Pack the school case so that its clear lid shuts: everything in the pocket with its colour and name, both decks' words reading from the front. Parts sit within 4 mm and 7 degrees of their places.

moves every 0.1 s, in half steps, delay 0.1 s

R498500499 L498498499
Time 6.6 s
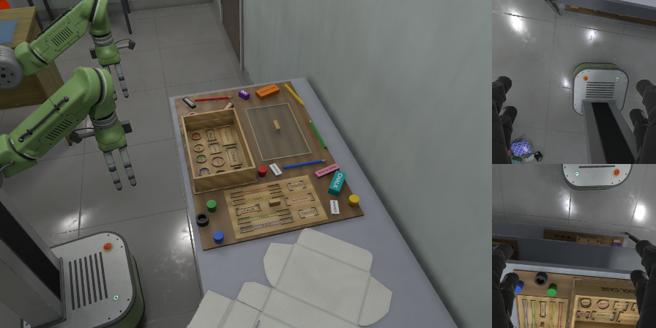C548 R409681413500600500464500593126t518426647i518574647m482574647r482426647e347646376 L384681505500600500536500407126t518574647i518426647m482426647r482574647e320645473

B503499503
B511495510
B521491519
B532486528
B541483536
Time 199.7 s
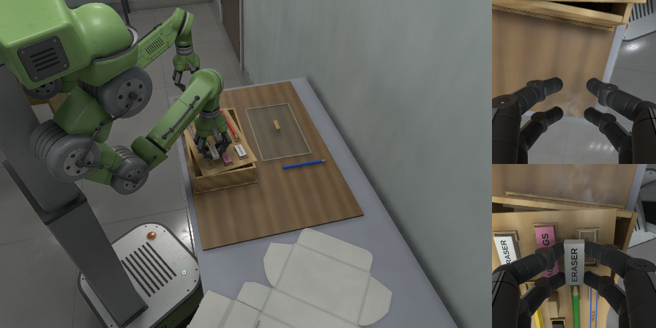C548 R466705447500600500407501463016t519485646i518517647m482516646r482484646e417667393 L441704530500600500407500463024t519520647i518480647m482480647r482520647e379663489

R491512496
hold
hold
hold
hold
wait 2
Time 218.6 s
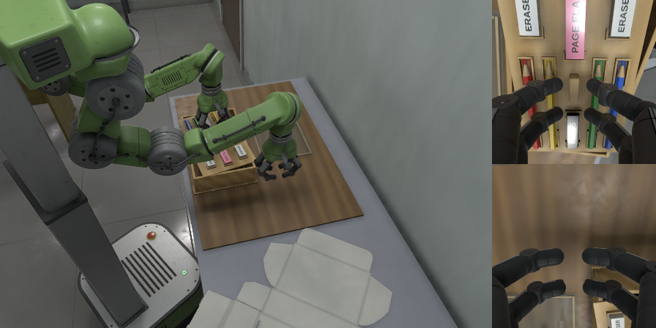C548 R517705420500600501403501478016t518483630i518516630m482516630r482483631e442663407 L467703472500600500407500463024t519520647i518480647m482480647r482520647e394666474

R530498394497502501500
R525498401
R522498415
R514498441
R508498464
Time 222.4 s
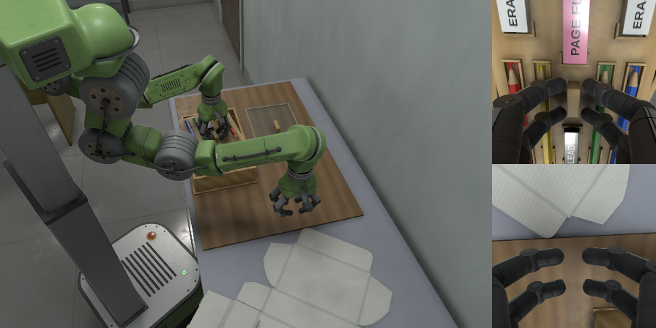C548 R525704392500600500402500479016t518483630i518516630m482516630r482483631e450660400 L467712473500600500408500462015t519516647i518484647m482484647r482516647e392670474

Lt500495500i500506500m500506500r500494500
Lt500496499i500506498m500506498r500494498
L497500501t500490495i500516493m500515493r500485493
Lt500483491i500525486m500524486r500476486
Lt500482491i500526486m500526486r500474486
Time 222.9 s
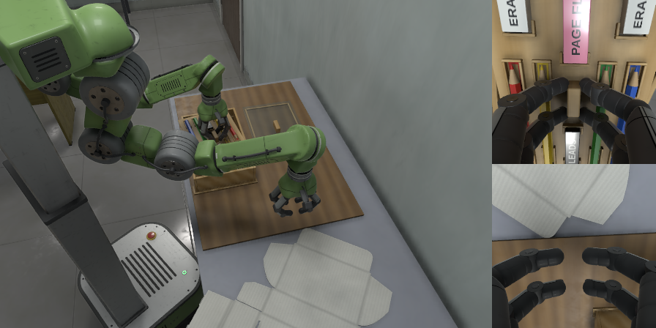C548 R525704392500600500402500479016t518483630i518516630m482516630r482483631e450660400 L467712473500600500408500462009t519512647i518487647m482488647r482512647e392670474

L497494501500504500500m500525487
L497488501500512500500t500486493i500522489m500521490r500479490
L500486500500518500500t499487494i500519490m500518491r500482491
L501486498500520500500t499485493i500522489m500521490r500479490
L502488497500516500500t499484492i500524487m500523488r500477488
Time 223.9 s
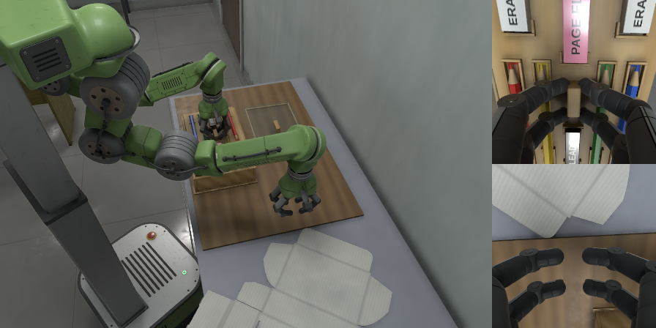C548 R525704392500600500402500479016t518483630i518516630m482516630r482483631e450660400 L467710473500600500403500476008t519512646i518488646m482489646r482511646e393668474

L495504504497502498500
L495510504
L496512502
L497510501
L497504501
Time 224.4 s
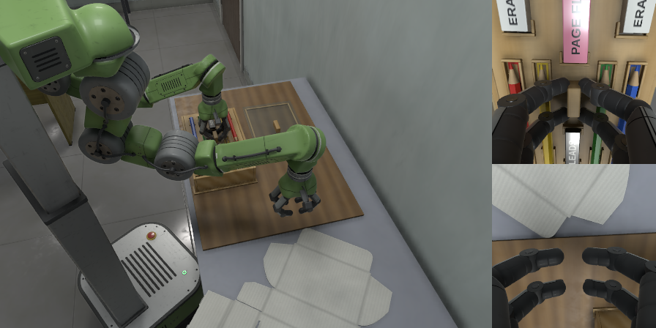C548 R525704392500600500402500479016t518483630i518516630m482516630r482483631e450660400 L467713473500600499403500477008t519512646i518488646m482489646r482511646e392670475

L497502501
hold
hold
hold
L496504499
L496512499
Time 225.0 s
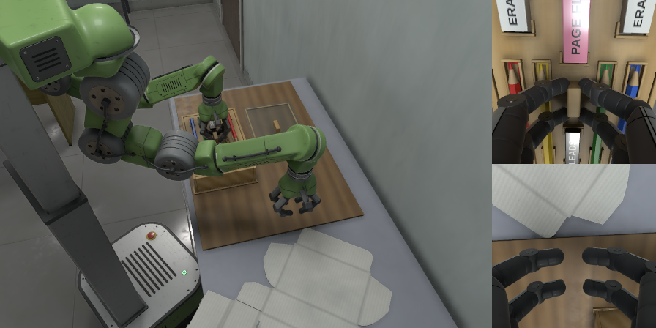C548 R525704392500600500402500479016t518483630i518516630m482516630r482483631e450660400 L467714474500600499403500477008t519512646i518488646m482489646r482511646e392671475

L498516499
L498518499
L497516501
L497512501
L497508501
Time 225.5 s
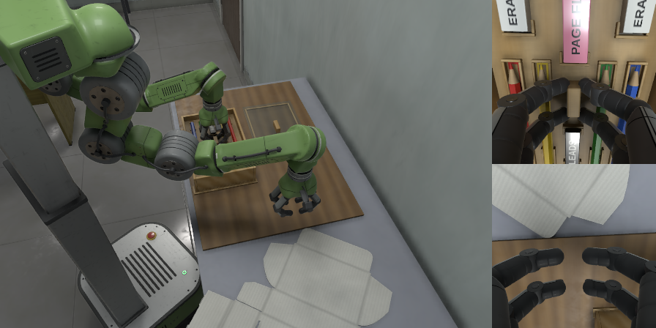C548 R525704392500600500402500479016t518483630i518516630m482516630r482483631e450660400 L467719473500600499403500477008t519512646i518488646m482489646r482511646e391673475

L497506501
hold
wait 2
Rt500496500i500505500m500504500r500496499 L497498501t500491496i500514494m500512495r500487495
Rr500496499 Lt500501500i500501500m500501500r500499500
Rr500497500 Li500499500m500499500r500501500
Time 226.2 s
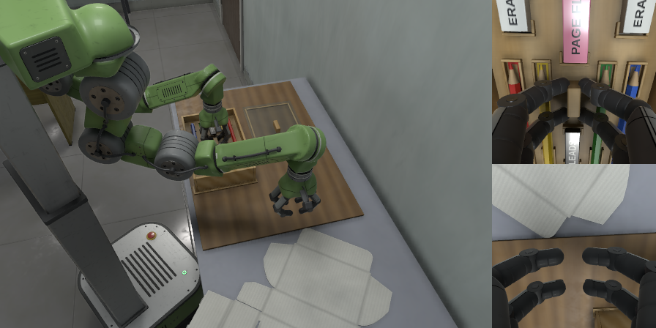C548 R525704392500600500402500479020t518482630i518518630m482518630r482482630e450660400 L467720473500600499403500477008t519512646i518487647m482488646r482511646e391674475

Rm500502500 Lt500501500i500499500m500499500r500501500
Lt500501499i500498499m500498499r500501499
Lt500502500i500498500m500498500r500502500
Lt500505500i500496500m500495500r500505500
Lt500504500m500496500r500505500
Lm500497500
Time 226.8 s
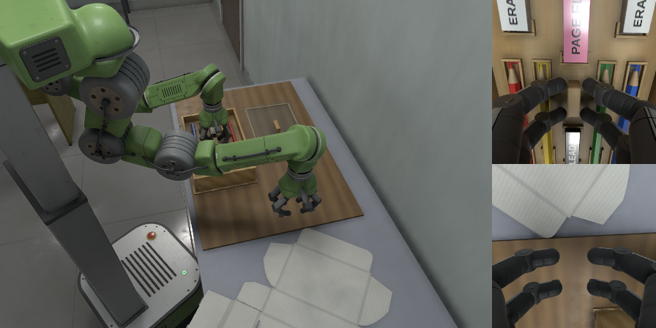C548 R525704392500600500402500479025t518479630i518521630m482521631r482479631e450660400 L467720473500600499403500477019t519518646i518482647m482483646r482517647e391674475

hold
R495498507 L497494501
R496498517 L497484501
R495498538 L493470507
R496498563 L485454521
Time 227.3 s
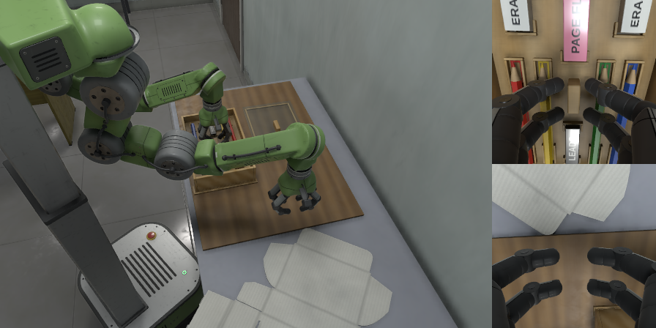C548 R525704396500600500402500479025t518479630i518521630m482521631r482479631e450660401 L467717474501600499403500477021t519519646i518481647m482482646r482519646e391673475

R496498587 L474452545
R496498601 L461460570
R495498609 L454472585
R494498610 L450480590
R494498610 L449488591
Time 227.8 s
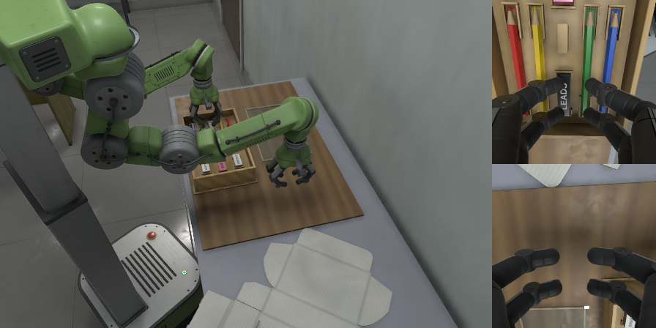C548 R524704422500600499402500479025t518479630i518521630m482521631r482479631e451662408 L457708492501600498403501477021t519519646i518481647m482482646r482519646e384669480

R495498609 L449494591
R495498609 L449498591e477490518
R495500609 L449500591e480488518
R495500609 L449502591503500502500e483490517
R494502610 L449504591
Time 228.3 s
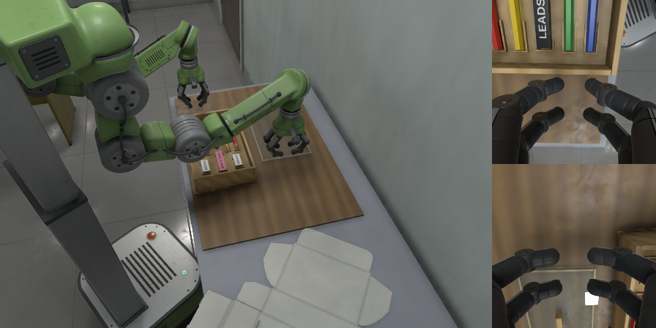C548 R523705452500600499402499479025t518479630i518521630m482521631r482479631e457662419 L444707517500600499403500477021t519519646i518481647m482482646r482519646e377666485

R495504609 L450506590
R495508609 L450512590
R497512607 L456520581
R497516607 L463526567
R496522604 L473528547
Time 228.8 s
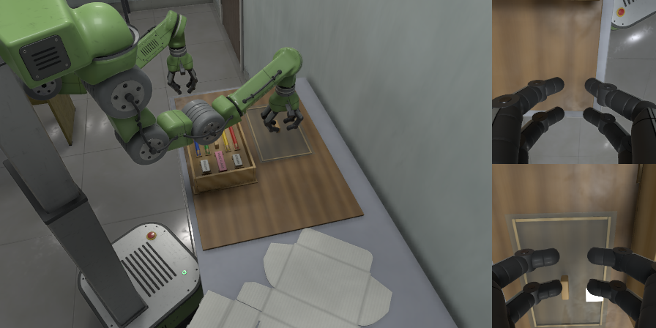C548 R523707479499600499402499479025t518479630i518521630m482521631r482479631e463661431 L433711538500600499403500477021t519519646i518481647m482482646r482519646e376667490

R497532600 L486524524
R499544587 L493516507
R499554565 L497506501
R499550540
R499538519
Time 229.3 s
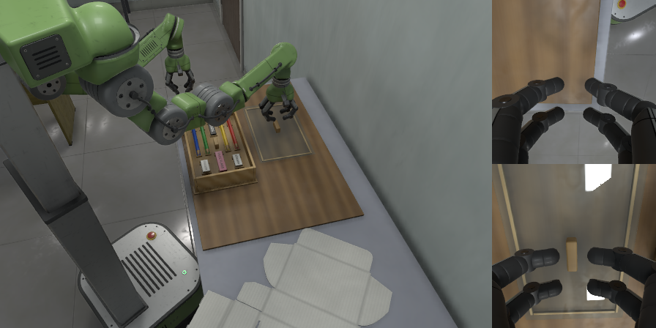C548 R522719503499600499402499479025t518479630i518521630m482521631r482479631e468659447 L430716544500600499403500477021t519519646i518481647m482482646r482519646e375669492

R501524503
hold
hold
hold
hold
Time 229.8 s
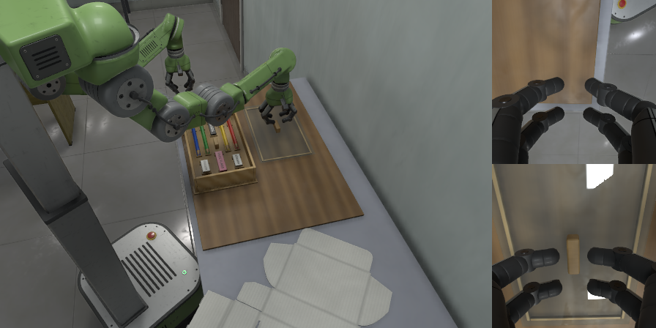C548 R522723504500600500402500479025t518479630i518521630m482521631r482479631e469660448 L430716543500600500403500477021t519519646i518481647m482482646r482519646e375669491

hold
hold
R501498496 L499500497
hold
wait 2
R497512501
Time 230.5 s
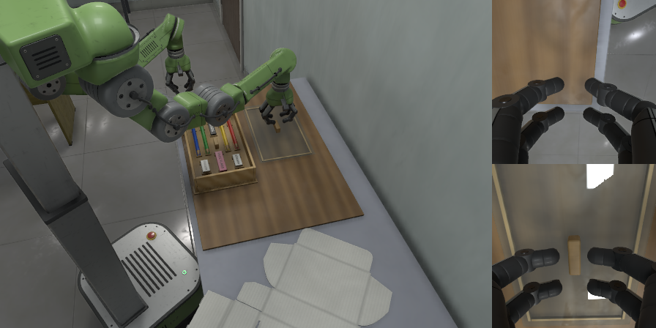C548 R522723504500600500402500479025t518479630i518521630m482521631r482479631e469660448 L430716543500600500403500477021t519519646i518481647m482482646r482519646e375670491

R497526501 L498498499
R497534501
R497532501
R497526498
R498516499
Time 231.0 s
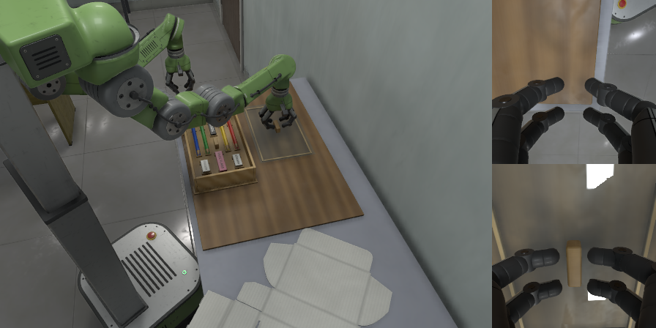C548 R522730504500600499402499479025t518479630i518521630m482521631r482479631e469661449 L430716543500600500403500477021t519519646i518481647m482482646r482519646e375670491

hold
hold
hold
Rt500503500i500498500m500497500r500503500
Rt500506500i500496500m500495500r500505500
Ri500496500r500505500
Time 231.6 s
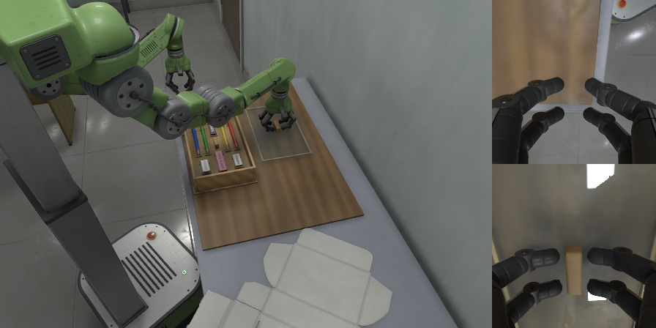C548 R522732504500600500402500479023t518481630i518520630m482520630r482481631e469661449 L430716543500600500403500477021t519519646i518481647m482482646r482519646e375670491

Ri500496500m500495500r500505500
Rt500502500i500496500m500495500r500505500
Rt500502500i500496500m500495500r500505500
Rt500498500i500496500m500500499r500500499
R498500496t500500499i500497499m500496498r500504498
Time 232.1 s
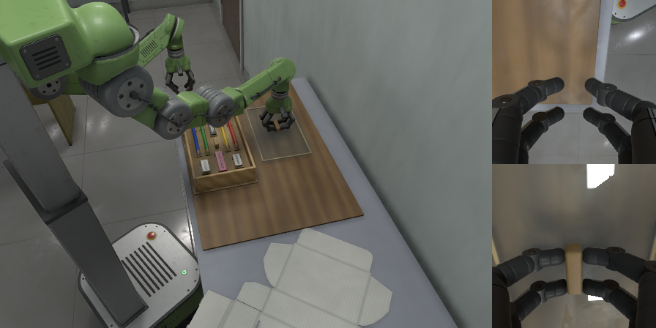C548 R522732504500600500402500479013t518485631i518515631m482515631r482486631e469661449 L430716543500600500403500477021t519519646i518481647m482482646r482519646e375670491

Rt500505497i500491495m500490494r500511494
Rt500510494i500486491m500484491r500517490
R498496499i500486491m500484491r500517490
R498486499
R498474499t500508496i500486492
R498452499
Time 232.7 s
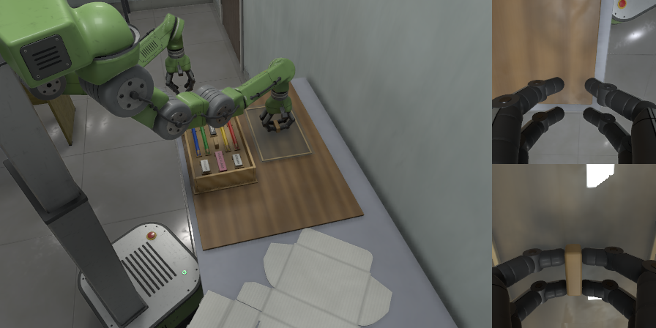C548 R522732504500600500402500479011t518486629i518513629m482513630r482487630e469662448 L430716543500600500403500477021t519519646i518481647m482482646r482519646e375670491

R497432498
R492414494
R484406489
R462420478500500500500
R439444465
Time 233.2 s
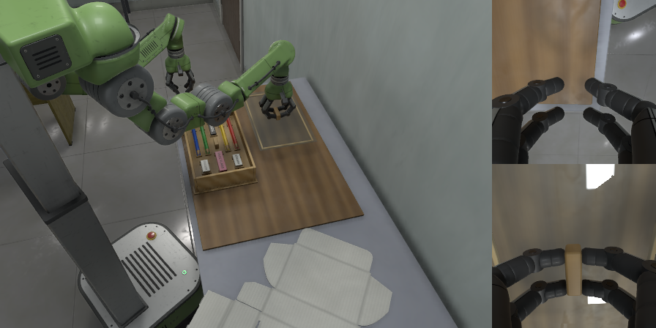C548 R520711503500600501402501479011t519487629i518513630m482513630r482487630e465659446 L430716543500600500403500477021t519519646i518481647m482482646r482519646e375670491

R421472455499498502500
R413490450
R408498446
R407500448499498502500
R410502447
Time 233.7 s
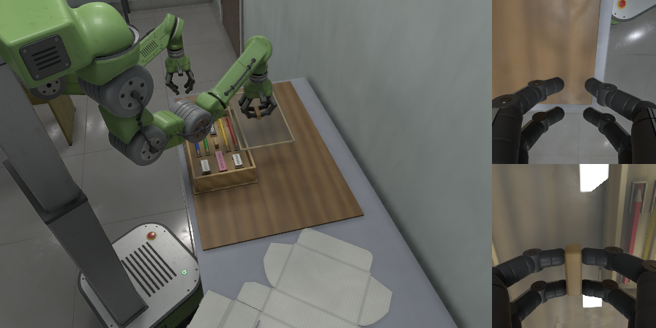C548 R500706492501600501402501478011t519487629i518513630m482513630r482487630e452665434 L430716543500600500403500477021t519519646i518481647m482482646r482519646e375670492

R410502447
R410504447496498502500
R409506449
R420510454499498502500
R436514463
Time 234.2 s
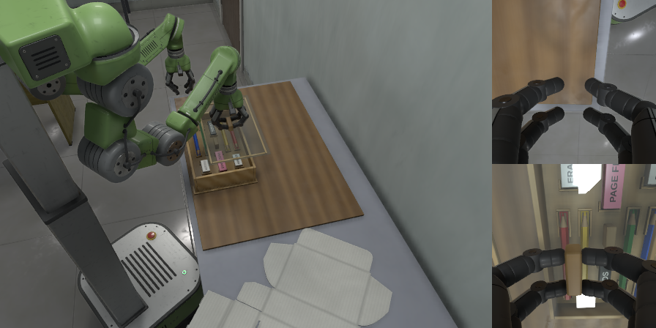C548 R474707477501600500403501477011t519487629i518513630m482513630r482487630e433670414 L430716543500600500403500477021t519519646i518481647m482482646r482519646e375669492

R461520475
R481520489
R495512497
R498502499
hold
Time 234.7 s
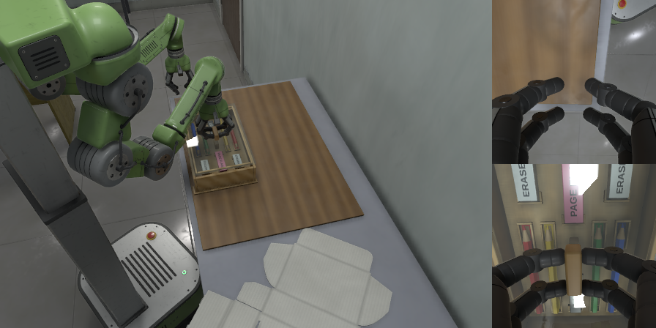C548 R467711473500600500403500476011t519487629i518513630m482513630r482487630e430673410 L430716543500600500403500477021t519519646i518481647m482482646r482519646e375670492

hold
hold
R497506501
R497514501498500499500
R497518501e498504499
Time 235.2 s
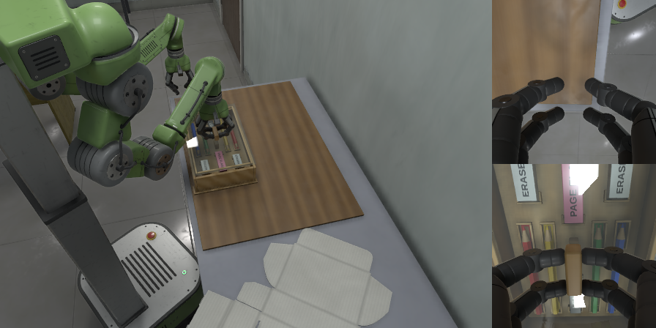C548 R467712473500600500403500476011t519487629i518513630m482513630r482487630e430674410 L430716543500600500403500477021t519519646i518481647m482482646r482519646e375670492

R498516499e498502496
R498512499e499502497
R499508497
hold
hold
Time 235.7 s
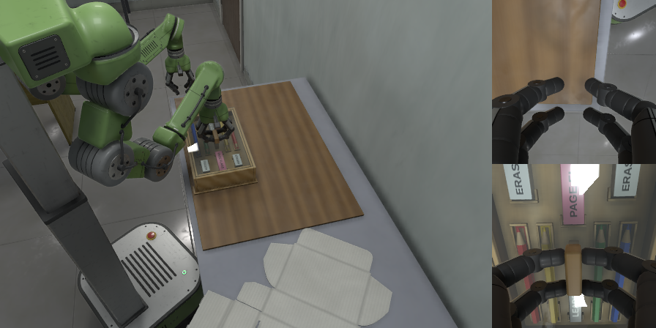C548 R467716473500600500403500476011t519487629i518513629m482513630r482487630e429674409 L430716543500600500403500477021t519519646i518481647m482482646r482519646e375669492

R498504499
hold
Rt500506497i500490495m500488494r500513493
Rt500502499i500496499m500496498r500505498
Rt500499500i500501500m500500501r500500501
Rt500498500m500501500r500499500
Rt500498500i500502500m500502500r500498500
Rt500498500i500502500m500502500r500498500
R499502497t500494500i500506500m500506500r500494500
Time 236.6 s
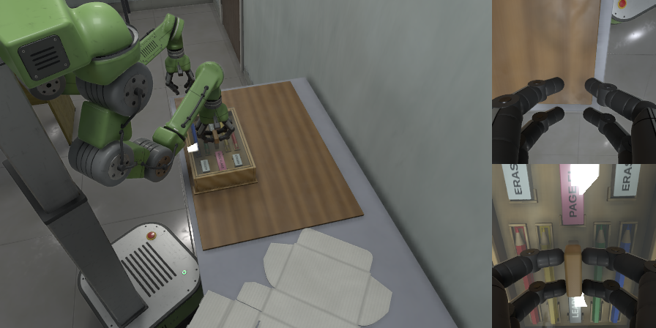C548 R467716473500600499403500476015t519484630i518515630m482515630r482485631e429674409 L430716543500600500403500477021t519519646i518481647m482482646r482519646e375669492

Rt500494501i500506501m500506501r500493500
Rt500496501m500505500r500495500
hold
hold
Ri500501500
R498496499
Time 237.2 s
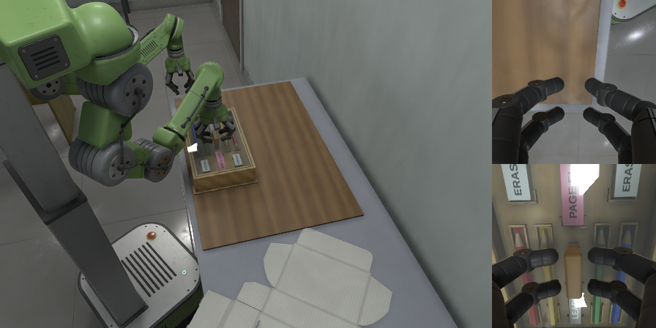C548 R467716473500600499403500476027t519478630i518521631m482521630r482478631e429674409 L430716543500600500403500477021t519519646i518481647m482482646r482519646e375669492

R498488499
R498474499
R498456499
R499442497
R499436497
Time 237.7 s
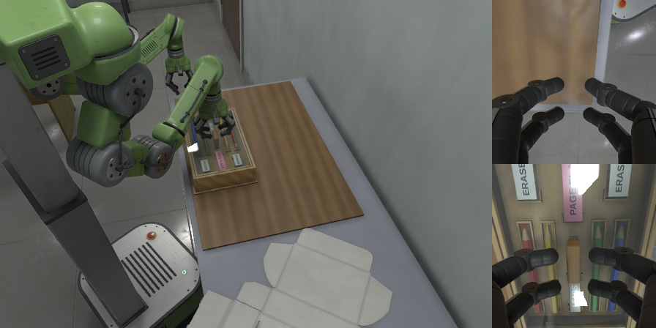C548 R467708473500600500403500476027t519478631i518522631m482522630r482478631e430669410 L430716543500600500403500477021t519519646i518481647m482482646r482519646e375669492

R498438499
R498450499
R498466499
R498484499
hold
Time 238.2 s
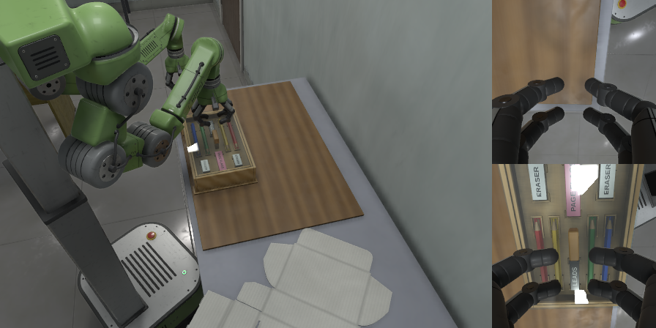C548 R467696473500600499403500476027t519478631i518522631m482522630r482478631e430661411 L430716543500600500403500477021t519519646i518481647m482482646r482519646e375669492

hold
hold
hold
hold
hold
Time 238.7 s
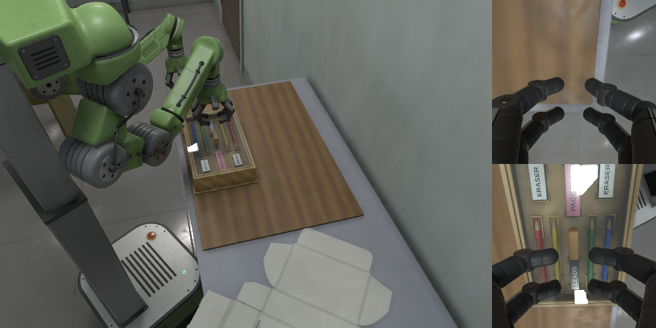C548 R467696473500600499403500476027t519478631i518522631m482522630r482478631e430661411 L430716543500600500403500477021t519519646i518481647m482482646r482519646e375669492

hold
hold
hold
hold
hold
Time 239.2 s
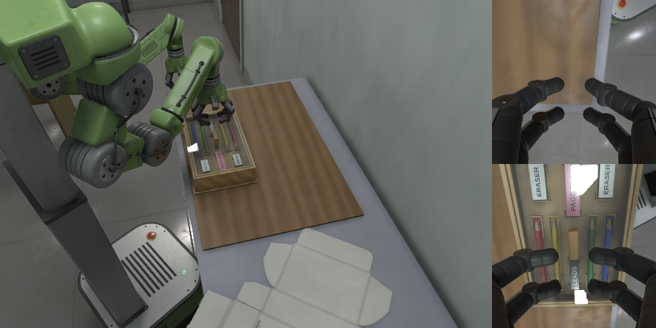C548 R467696473500600499403500476027t519478631i518522631m482522630r482478631e430661411 L430716543500600500403500477021t519519646i518481647m482482646r482519646e375669492

done
